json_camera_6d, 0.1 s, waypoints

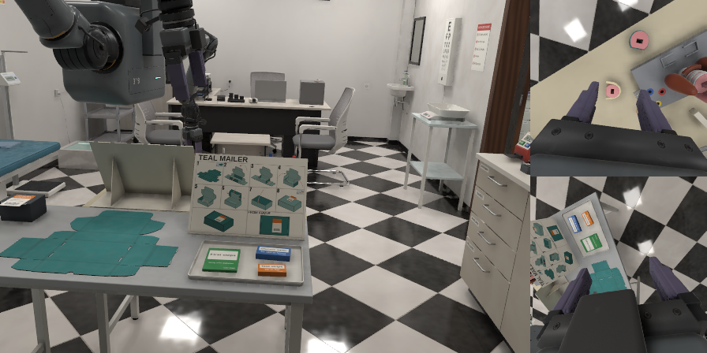R -155 -189 970, 13 89 43, -22 45 -87, 94. L -341 -114 2220, 4 93 36, 74 22 -64, 61. Base. Camera 681, 4 -96 -28
{"right": {"position": [-0.155, -0.189, 0.970], "rotation": [0.967, -0.017, -0.254, -0.220, 0.446, -0.867], "gripper": 0.094}, "left": {"position": [-0.341, -0.114, 2.220], "rotation": [0.674, -0.292, 0.679, 0.738, 0.222, -0.637], "gripper": 0.061}, "base": [0.000, 0.000, 0.000]}

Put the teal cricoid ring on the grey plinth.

{"right": {"position": [-0.155, -0.189, 0.970], "rotation": [0.967, -0.017, -0.254, -0.220, 0.446, -0.867], "gripper": 0.094}, "left": {"position": [-0.278, -0.063, 2.265], "rotation": [0.659, -0.390, 0.642, 0.744, 0.220, -0.630], "gripper": 0.061}, "base": [0.000, 0.000, 0.000]}
